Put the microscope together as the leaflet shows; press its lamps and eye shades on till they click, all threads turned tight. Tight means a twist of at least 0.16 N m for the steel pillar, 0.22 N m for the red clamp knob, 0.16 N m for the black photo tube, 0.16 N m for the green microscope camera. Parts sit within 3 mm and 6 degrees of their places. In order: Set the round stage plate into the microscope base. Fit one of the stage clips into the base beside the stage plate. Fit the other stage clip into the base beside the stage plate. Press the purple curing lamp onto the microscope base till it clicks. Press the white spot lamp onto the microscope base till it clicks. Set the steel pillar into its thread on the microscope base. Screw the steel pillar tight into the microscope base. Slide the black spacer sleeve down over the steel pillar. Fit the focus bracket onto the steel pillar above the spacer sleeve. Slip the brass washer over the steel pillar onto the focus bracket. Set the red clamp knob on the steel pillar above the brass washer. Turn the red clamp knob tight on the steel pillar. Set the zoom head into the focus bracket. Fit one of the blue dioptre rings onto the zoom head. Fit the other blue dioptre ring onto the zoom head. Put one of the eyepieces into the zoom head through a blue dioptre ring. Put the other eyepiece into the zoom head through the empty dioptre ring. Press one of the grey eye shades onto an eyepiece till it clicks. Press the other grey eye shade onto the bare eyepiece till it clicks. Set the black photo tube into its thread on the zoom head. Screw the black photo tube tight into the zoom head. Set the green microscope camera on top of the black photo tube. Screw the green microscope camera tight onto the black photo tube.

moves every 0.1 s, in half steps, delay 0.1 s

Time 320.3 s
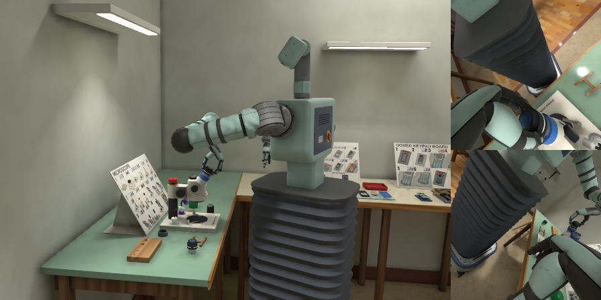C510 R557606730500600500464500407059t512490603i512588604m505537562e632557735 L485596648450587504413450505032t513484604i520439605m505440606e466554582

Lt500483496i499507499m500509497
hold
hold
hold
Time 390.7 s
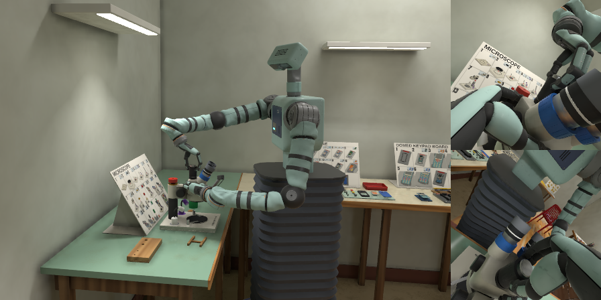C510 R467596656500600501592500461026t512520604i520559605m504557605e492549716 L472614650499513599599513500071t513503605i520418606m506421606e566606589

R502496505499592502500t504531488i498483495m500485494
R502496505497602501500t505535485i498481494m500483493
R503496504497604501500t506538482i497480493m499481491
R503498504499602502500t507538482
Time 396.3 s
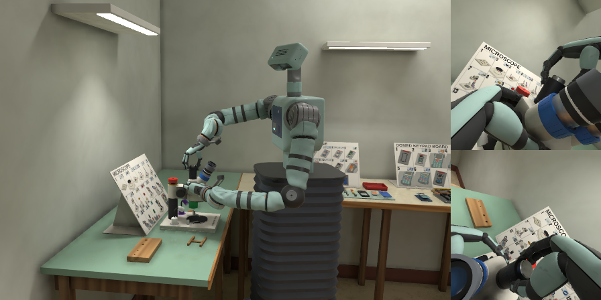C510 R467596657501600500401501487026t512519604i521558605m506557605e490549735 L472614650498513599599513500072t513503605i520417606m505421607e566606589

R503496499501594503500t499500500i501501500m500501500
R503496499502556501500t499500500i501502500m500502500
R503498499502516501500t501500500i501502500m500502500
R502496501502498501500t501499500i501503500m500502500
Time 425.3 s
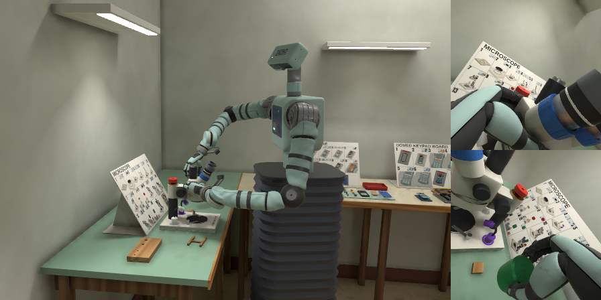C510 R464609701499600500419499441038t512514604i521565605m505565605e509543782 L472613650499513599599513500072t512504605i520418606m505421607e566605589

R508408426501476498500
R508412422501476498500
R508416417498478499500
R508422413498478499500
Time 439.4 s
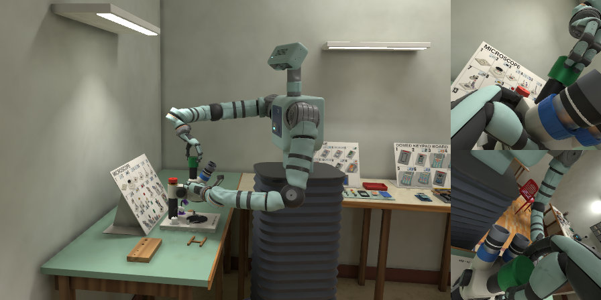C510 R468586657500600500582500443044t513511605i520567605m505567605e489539727 L472613650499513599599513499072t512504605i519418606m505421607e566605589

Rt500504500i500495500m500495500
Rt500499500i499500500m500498500
Rt501512498i499494499m500495498
Rt502527493i499487497m500488496
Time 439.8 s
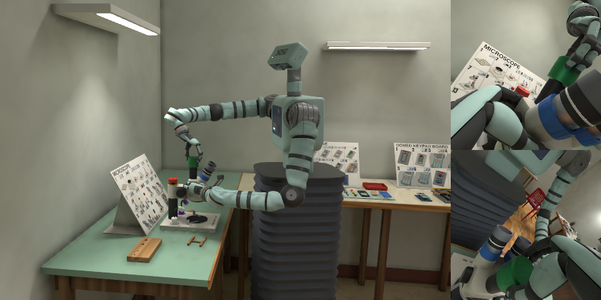C510 R468586657500600500584500445041t512511605i520566605m505565605e489539726 L472613650499513599599513500072t512504605i519418606m505421607e566605589

R501498503500518500500t504540486i498480495m500482493
R501496503502560501500i498480495
R503496504502596501500t505539485i498478494m499480493
R502496505499610502500
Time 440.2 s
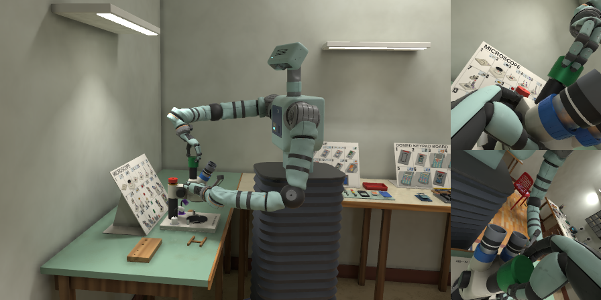C510 R467586657499600502554502416038t512514604i520565605m506564605e489539737 L472613650499513599599513499072t512504605i519418606m505421607e566605589

R500498504497610501500
R501498503497608501500
R501496503497606501500
R504498502497602501500
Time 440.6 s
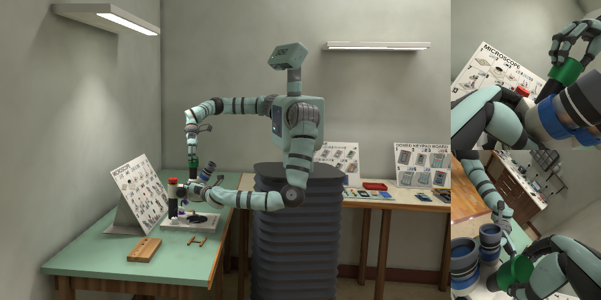C510 R467586657500600501475501403038t512514604i521565605m505564605e490529749 L472613650499513599599513499072t512504605i519418606m505421607e566605589

R504498502500600500500
R504498502500604500500
R502498501499610502500
R502498501501612503500
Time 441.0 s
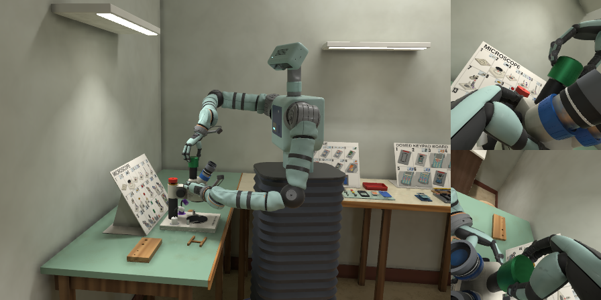C510 R467586657501600500413501451038t512514604i521564605m505564605e489522741 L472613650499513599599513500072t512504605i519418606m505421607e566605589

R502498501501612503500t504531491i498484497m500485496
R502498501501610503500t501511498i499494499m500495499
R502496501504602502500t500499500i500501500m500501500
R502496501504562502500i500502500
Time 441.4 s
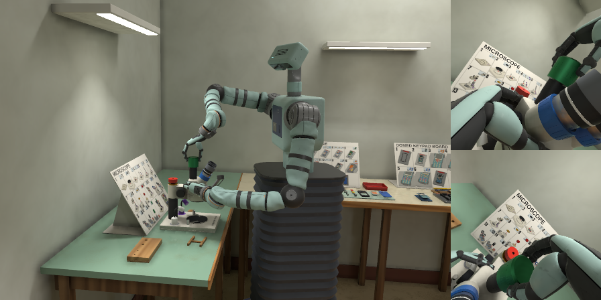C510 R468586657500600500406500535041t511511604i521565605m505565605e490514720 L472613650499513599599513499072t512504605i519418606m505421607e566605589

R504496502501518503500t501499500i500502500m500502500
R503496504500498500500t501499500i500503500m500502500
R502498505500486500500t501495500i500505500m500506500
R501498503500450500500t501492499i500507500m500508500
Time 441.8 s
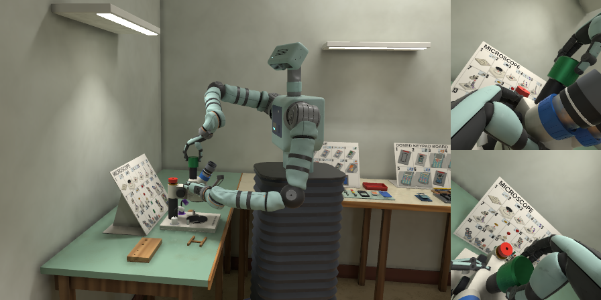C510 R468586657500600500406500533046t512509604i521568605m505568605e491513718 L472613650499513599599513499072t512504605i519418606m505421607e566605589

R502498501500412500500t501495500i499504500m500505500
R501498503500394500500t501499500i499501500m500501500
R501496503500390500500
R501496503498390499500t500502500
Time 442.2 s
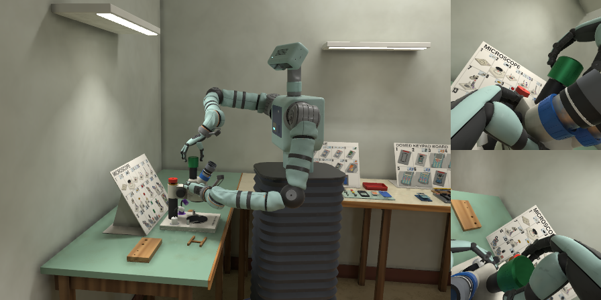C510 R467586657500600501408501461055t513505604i520572605m505572605e489523738 L472613650499513599599513499072t512504605i519418606m505421607e566605589

R502498501498390499500
R502498501498394499500
R502498501498396499500
R500496500498394499500
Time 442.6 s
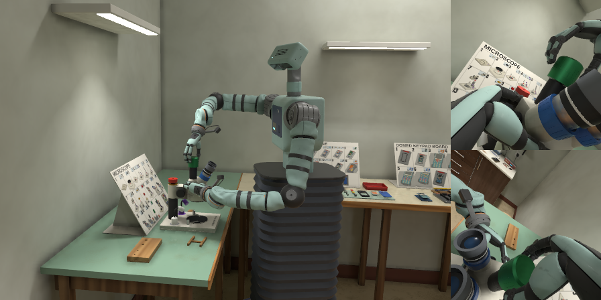C510 R468586657500600502475502403053t513506604i520572605m505572605e490528749 L472613650499513599599513499072t512504605i519418606m505421607e566605589

R498496499498392499500
R501496498497392496500
R505496498497390496500t500503500i500497500m500498500
R505496498499390497500t500506500i500495500m500495500
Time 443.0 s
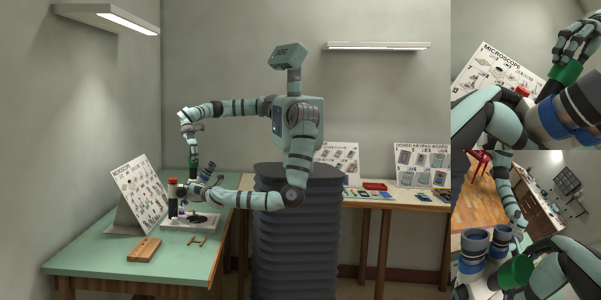C510 R467586657500600501546501411053t513507604i520571605m505572605e489539740 L472613650499513599599513500072t512504605i519418606m505421607e566605589

R505496498498396499500i500495500
R505496498500432500500t500505500i500495500m500495500
Rt500504500i500495500m500495500
R503496504500496500500t500499500i500495500m500495500
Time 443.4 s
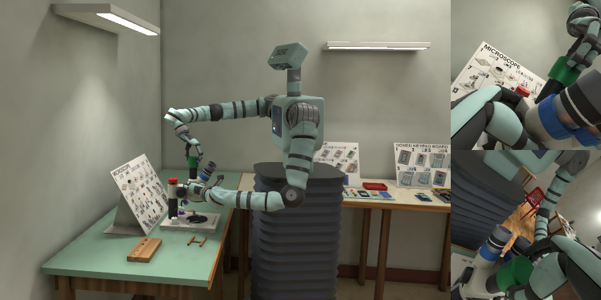C510 R468586656500600500584500445042t513511604i520566605m505565605e489540726 L472613650499513599599513499072t512504605i519418606m505421607e566605589

Rt500501500i500499500m500500501
R501498503t501515498i499494499m500495498
Rt502530493i499487498m500487496
R502498501502504501500t503540486i498480495m499481493
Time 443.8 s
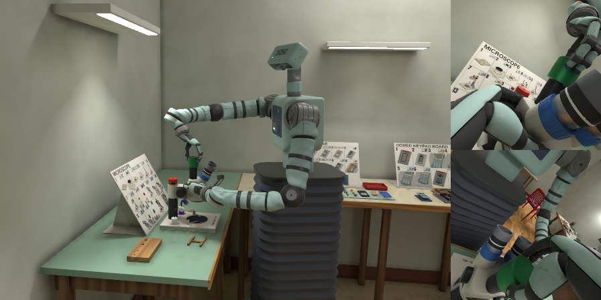C510 R468586657500600500584500445039t513513604i520565605m505565605e489540726 L472613650499513599599513500072t512504605i519418606m505421607e566605589

R502496501502542501500t503538486i498480495
R502498501502586501500t504539485i498478494m499480493
R503498504499606502500
R500498504497610501500
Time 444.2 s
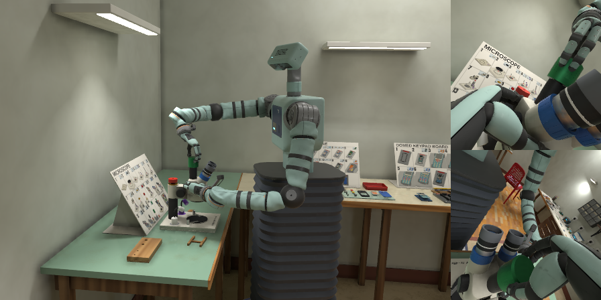C510 R468586657499600502543502410037t513514604i521564605m504564605e489539740 L472613650499513599599513499072t512504605i519418606m505421607e566605589

R501498503497610501500
R501498503499606502500
R501498503499602502500e502448514
R504498502497602501500
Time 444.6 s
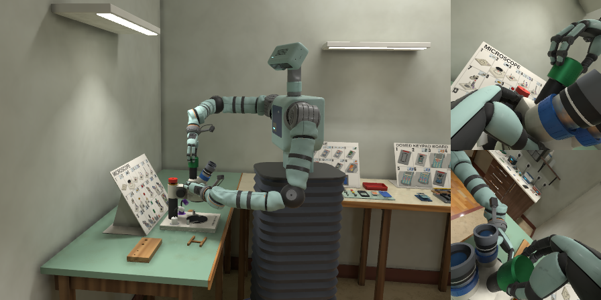C510 R467586657500600502464501407037t513514604i522564605m504564605e490529749 L472613650499513599599513500072t512504605i519418606m505421607e566605589

R504498502499604502500
R501498503500606500500
R502498501499610502500
R502498501501612503500t504538486i496479495m500481494
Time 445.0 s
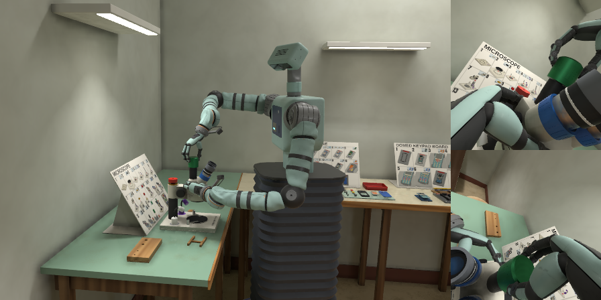C510 R468586657501600499407501462037t513514604i522564605m504564605e489523739 L472613650499513599599513500072t512504605i519418606m505421607e566606589

R502498501504610502500t502519496i498490499m500491498e504452392
R502498501504610502500t501500500i501500500m500500501
R501496503504580502500t500499500i501501500m500501500
Rt500499500i501502500m500502500
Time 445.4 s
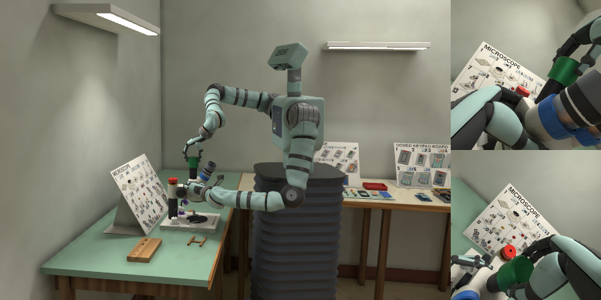C510 R468586657500600500407500537042t512511605i522565605m504565605e491514718 L472613650499513599599513499072t512504605i519418606m505421607e566606589

R503496504502502501500t501499500i500502500m500502500
R503498504502494501500t501498500i500503500m500503500
R501498503500466500500t501492500i499508500m500508500
R502498501500424500500t500493500i499506500m501506500
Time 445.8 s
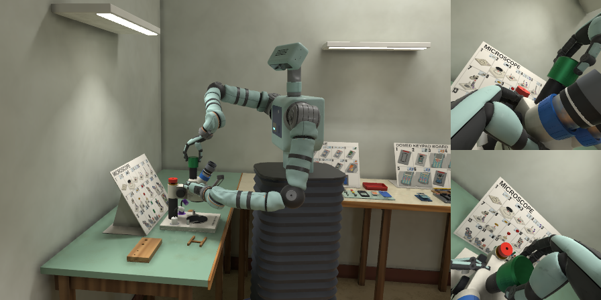C510 R467586657500600500404500526048t513508605i522569605m504569605e490515720 L472613650499513599599513500072t512504605i519418606m505421607e566606589

R501498503500398500500t500497500i498503500m501503500
R502498505500392500500t500501500
R503496504498392499500
R502496501498390499500
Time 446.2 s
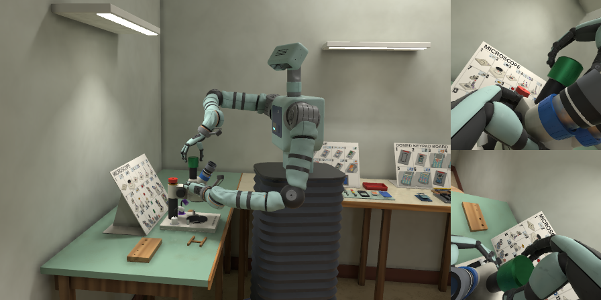C510 R468586657500600501413501450054t513505605i520572605m505572605e489525741 L472613650499513599599513500072t512504605i519418606m505421607e566606589

R502498501498390499500
R500498500498394499500
R498496499498396499500
R500496500498394499500
